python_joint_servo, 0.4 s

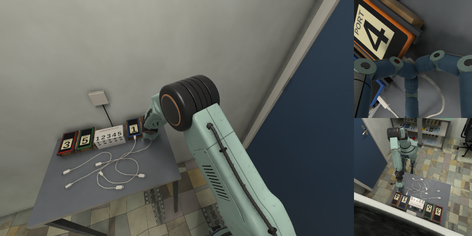R joints -17 41 97 -59 12 -106, 609 163 45, 50 1 -87, -87 3 -50, 4, tips 0 -3 129, 13 5 132, -13 5 132. Torso joints 279. Base. Camera 50 184 713, 68 -23 -70, -32 -95 0
arm.servo_j([-0.305, 0.718, 1.687, -1.033, 0.204, -1.847])
arm.gripper.move(0.004)
arm.move_thumb(0.000, -0.003, 0.129)
arm.move_index(0.013, 0.005, 0.132)
arm.move_middle(-0.013, 0.005, 0.132)
torso.move(0.279)
base.move(0.000, 0.000, 0.000)

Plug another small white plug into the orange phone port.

arm.servo_j([-0.303, 0.724, 1.674, -1.003, 0.206, -1.880])
arm.gripper.move(0.000)
arm.move_thumb(0.000, -0.002, 0.129)
arm.move_index(0.004, 0.003, 0.127)
arm.move_middle(-0.005, 0.003, 0.127)
